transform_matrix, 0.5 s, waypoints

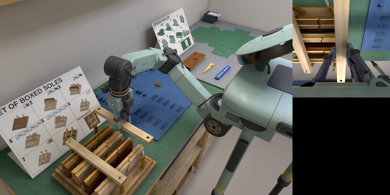R 516 331 198, 0 -1 -100, 1 -100 1, 29. Base. Camera 92 779 831, 44 -63 -64, -80 -59 3
matrix: 1.000 0.006 -0.002 0.516 0.006 -1.000 -0.013 0.331 -0.003 0.013 -1.000 0.198; gripper: 0.029
base: 0.000 0.000 0.000

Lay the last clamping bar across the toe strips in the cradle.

matrix: 1.000 0.006 0.004 0.512 0.006 -1.000 -0.004 0.367 0.003 0.004 -1.000 0.186; gripper: 0.019
